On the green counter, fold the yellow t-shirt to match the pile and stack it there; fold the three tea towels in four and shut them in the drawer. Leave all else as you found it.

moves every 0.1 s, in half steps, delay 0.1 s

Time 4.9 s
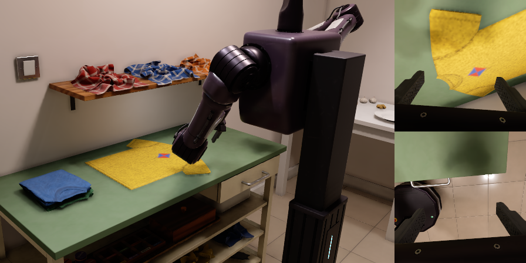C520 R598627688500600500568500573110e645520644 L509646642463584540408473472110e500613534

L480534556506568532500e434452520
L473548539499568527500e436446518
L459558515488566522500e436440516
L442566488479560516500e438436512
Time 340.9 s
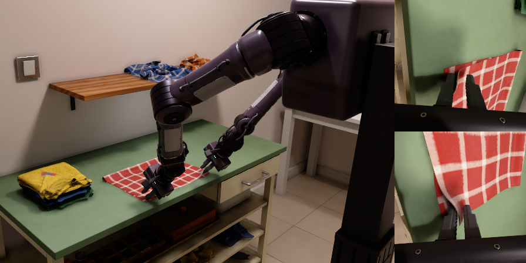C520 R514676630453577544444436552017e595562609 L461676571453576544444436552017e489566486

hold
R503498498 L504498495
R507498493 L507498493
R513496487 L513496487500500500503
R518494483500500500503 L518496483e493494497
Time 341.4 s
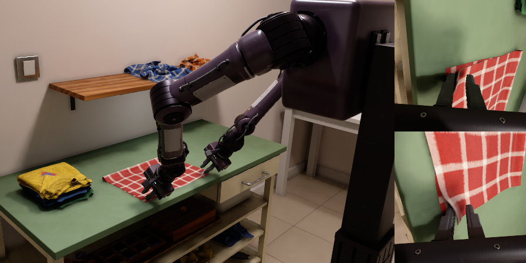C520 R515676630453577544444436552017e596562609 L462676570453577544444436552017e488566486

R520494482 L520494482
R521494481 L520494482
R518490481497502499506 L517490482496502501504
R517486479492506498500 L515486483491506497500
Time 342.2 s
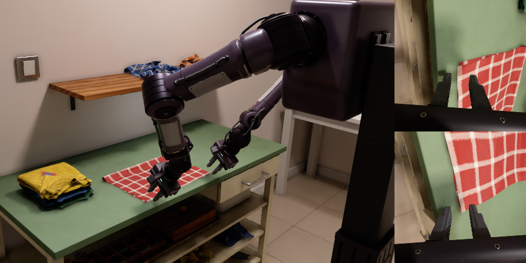C520 R522671621457581540446442560027e602558614 L469672563457581540446442560027e483560480

R508480461485512495500 L504480492485512495500
R507486457485518495500 L502486496484516498500
R506490448483522497503 L502488499483520499503
R504490437482522498500 L501490497481522500500
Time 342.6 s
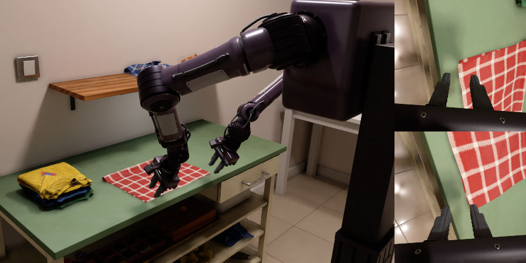C520 R524667613464587535451451572030e605558615 L470667562463586535451450572030e481556480

R503492431483522497500e486520483 L500490500481522500500
R499492426483524497500e478524478 L502492499483522499500
R498492420483524497500e478528474 L500490500483522499500
R497492416483522497500e479530471 L499492498483522499500
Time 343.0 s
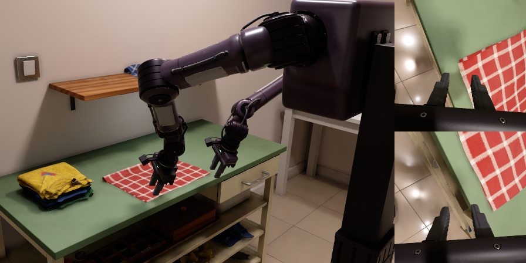C520 R524665598471591528464462585033e603563611 L470665562468591528464461585033e481553484

R494492415483522497504e476532468 L497490499483522499504
R496494417483522497500e475532466 L499494498481522500500
R495494420483522497505 L498492501481522500505
R493494421482524498500 L500494500483522499500
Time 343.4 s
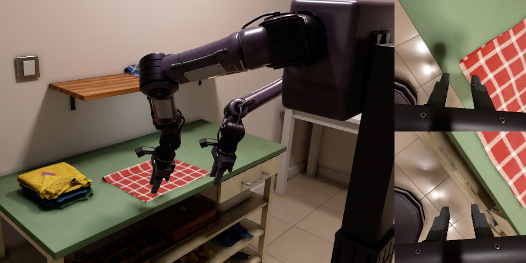C520 R522664579477595521479475594033e599570605 L469664562473594521480473594033e481550489

R494494425482524498507 L498494501483522499506
R495494431484522498500 L500494500481522500500
R495496441484522498500 L499494498481522500500
R498498449483522497500 L499496498483520499500
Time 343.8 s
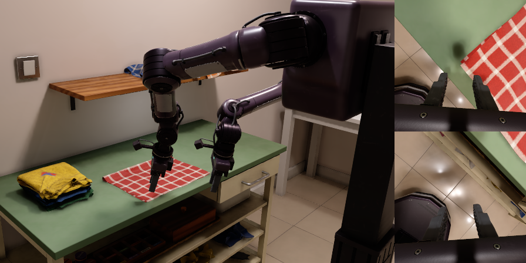C520 R521663563482598511496488599040e595576597 L468663562476596512496487599039e483548496

R498498461482522498500 L501496497483520499503
R499496472482522498500 L502496496481522500500
R502498484486518497503 L502496499486518500500
hold
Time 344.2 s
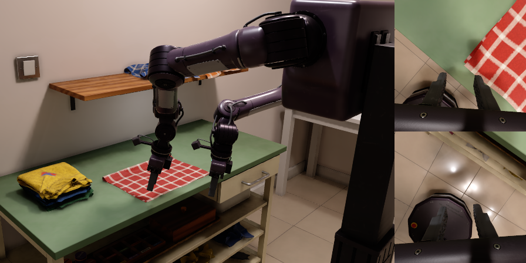C520 R520663554485599501513501599040e594580592 L468663562478597502513501599042e486547502

hold
L502498496
hold
R502498499
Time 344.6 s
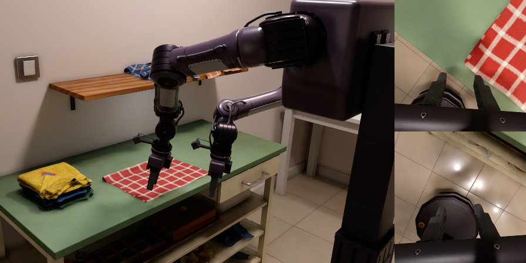C520 R520663553486599499517504599043e594580591 L468663562478598500516503599042e486547504

hold
hold
B501500498
B506502491
B514504481
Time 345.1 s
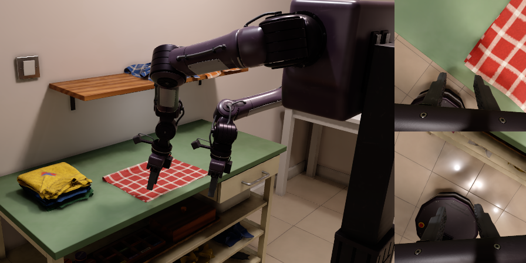C520 R520662554486599499517503598043e594580591 L468663562478598501517503599042e486547504

B522506472
B528508463
B534509456
B539510449
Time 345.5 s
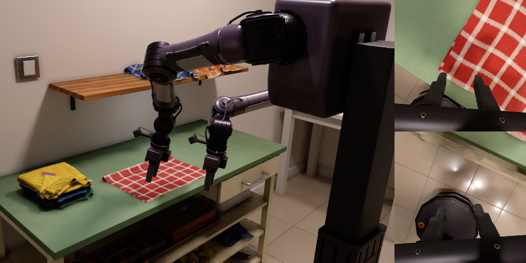C520 R516663566486599500526503596043e594580596 L465663580478598503526503596042e479547518

B542511444
B544511441
B546511440
B546511439
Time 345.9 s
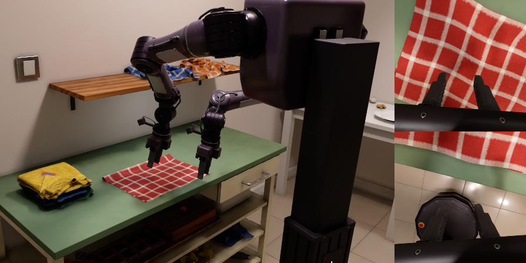C520 R512663590486599503543503590043e594580605 L465663612479598507542503590042e468547547

B545511440
B542511443
B539510448
B535509454
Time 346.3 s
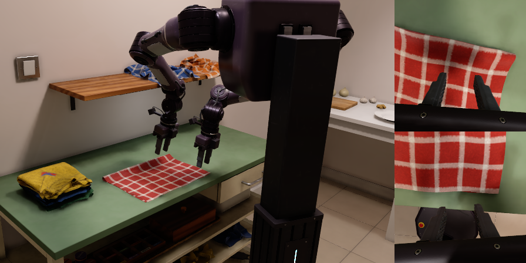C520 R513663614487599505558504581043e597580614 L470663645481598510558503581042e462547580

L502496496501500502500 B529508462
B522507470
B516505478
B509502488
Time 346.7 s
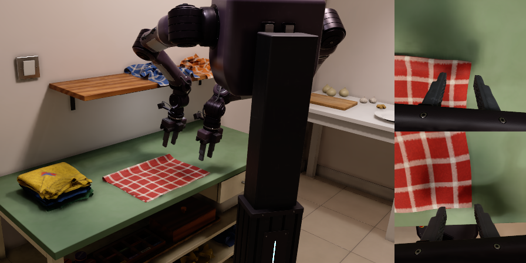C520 R516663629488599506567504574043e599580620 L476663664481597512567503574042e461547603

hold
hold
hold
hold
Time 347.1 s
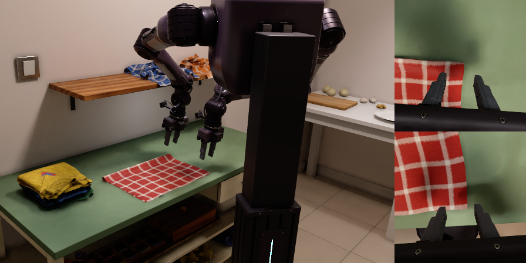C520 R516662630488599507568503574043e600580621 L477662666481597513568503574042e461547607

hold
R500510500498500501500 L502510499498500501500
R502520499498500501503 L502520496
R502532496498500501500 L503530493497500502500
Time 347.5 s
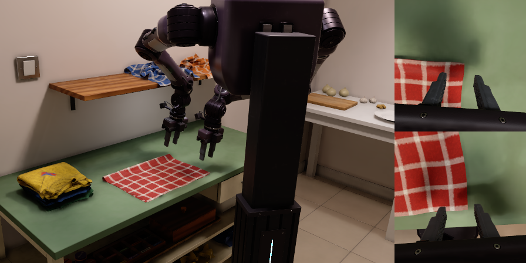C520 R516664631487599506568504573043e600580621 L477664666481597512568504574042e462548607

R502540496498498501500 L503538493496498501500
R502542496497498502500 L503540493
R502536499 L502534496498500501500
R502526499 L502526496
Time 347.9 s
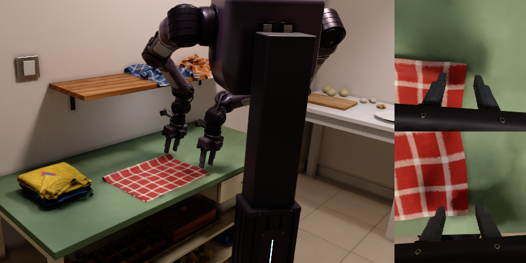C520 R516673630486599504567506574046e599582620 L478673665481598509567506574042e468554607

R501520497500500500500 L502518496
R502516496 L499514498
R501514497 L501514497
R502512499 L501512497
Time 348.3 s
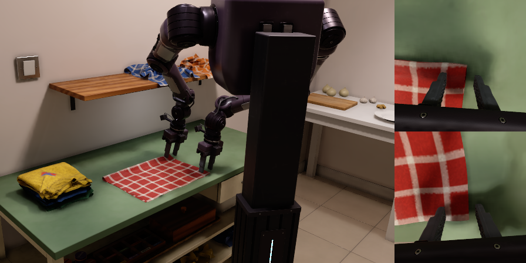C520 R516678630487599504567506574046e598583619 L478678665480598509567507574042e472558607

R502510499 L501508497
R502506499 L501504497
R502504499 L502504496
hold
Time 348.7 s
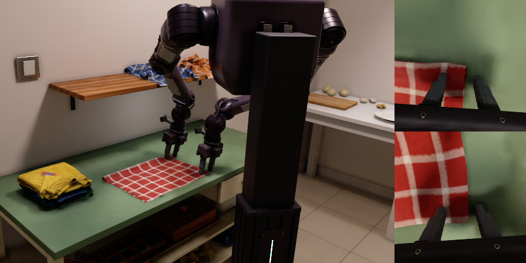C520 R516679630487599504567506574046e597583618 L478679665480598509567507574042e474560607

hold
R499504496498500501495 L499504496498500501496
R498504494497500502490 L498504494497500502492
R496504493 L497504492
R495504492497500502485 L496504491497498502487
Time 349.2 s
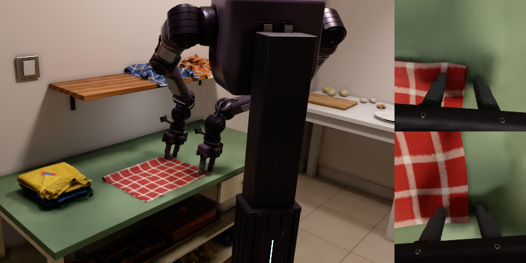C520 R516679630487599504567506574046e597583618 L478679665480598509567507574042e475560607

R490504485495498503500 L495504489497498502500
R492504488496498505494 L491504487496500505491
R491504487494500506500 L490504485494500506500
R491504487494500506494 L490504485493498504496
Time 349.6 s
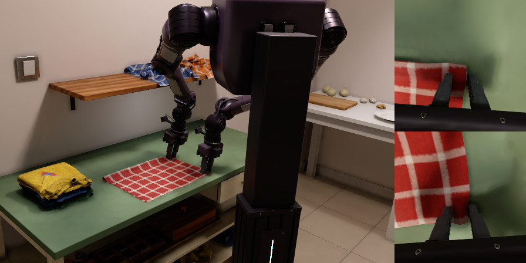C520 R516680630486599502567508574027e597583618 L478679665479597508566509574025e476560607

R490504485493498507500 L487504484493498504500
R490504488493498507493 L487504484494498506494
R487504484492498505500 L486504483493498507500
R487504484493500507492 L487504484493498507492
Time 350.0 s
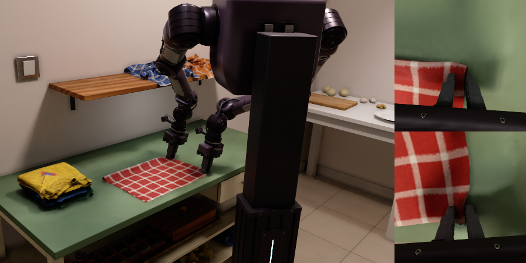C520 R516679629482598499566512574017e598583618 L477679664476597505565513575016e479561607

R485504481493500507492 L485504481494498506492
R490504485497500502495 L483504478498500504495
R490504485498498501495 L485504481498500501500
R492504488498498501495
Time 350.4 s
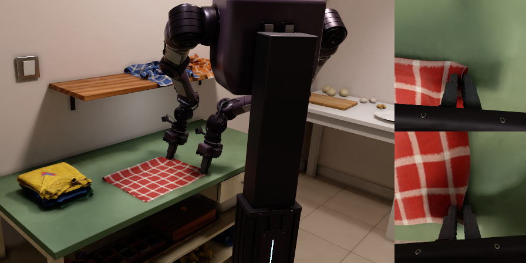C520 R514679628480598496566516573010e597584617 L477679664474596503565516575008e481562607

L488504486
hold
hold
hold
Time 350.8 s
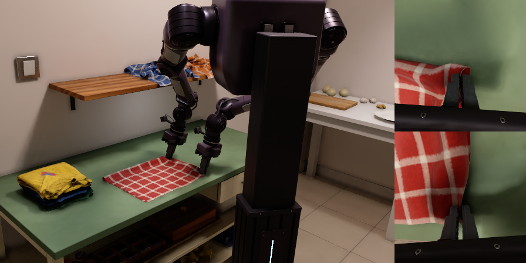C520 R513679627479598496565517574005e597583617 L475679663474596502564516575004e481562607

hold
L493504490498500501490
hold
L495506492
hold
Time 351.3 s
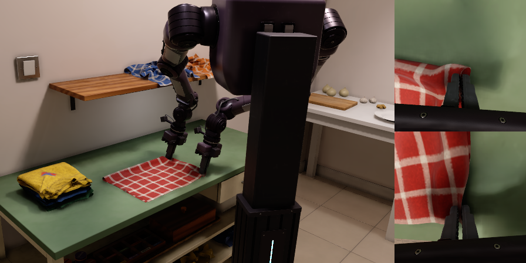C520 R513679627479598495565517574005e597583617 L475679662473596501564517575004e481562607

hold
hold
R500506493501502497500 L495502492502500499500
R500498493502502496500 L493496490503502498500
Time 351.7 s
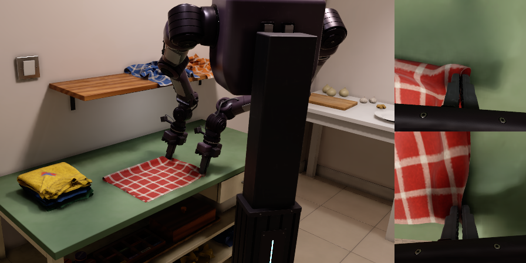C520 R513679627479598495565517574005e597583617 L475679662473596501564517575003e482562607

R497490492504500495490 L492486488502502496500
R498482494504502495500 L492478488502502496500
R496472493505502497500e494492509 L496472491502502496500
R496470491 L496468491503502498500
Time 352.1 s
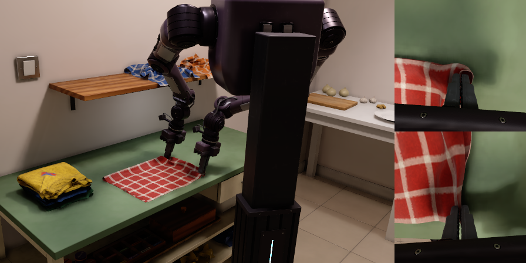C520 R512676626482598498566514574004e597584617 L474676661475597504566514574002e472558607

R496470491505500497500 L495470489505502497500
R495470489504500495500 L492470488505500497500
R491468487505500497500 L491468487505500497500
R487468484505502497500 L489468483504500495500
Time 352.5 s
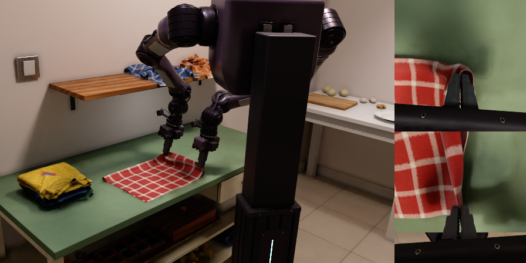C520 R511670624484599501567510574003e596583618 L472670659477597507567510574002e462552606

R487470484505502497500 L487468484505500497500
R489470483507500496500 L489470483505502497500
R492474484507500496500 L490474485505502497500
R491476487505500497500 L491476487505500497500
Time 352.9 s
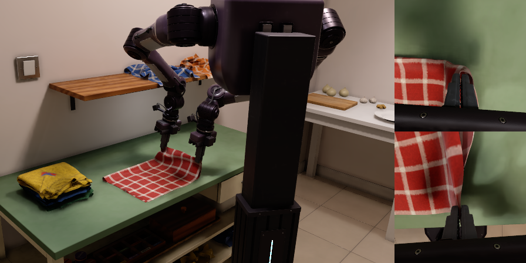C520 R508663621487599505568505573003e593583618 L470663656480597511567505574002e452546602

R495482492505500497500 L495482489505500497500
R498488494505500497500 L498488494505500497500
L501494497503500498500
hold
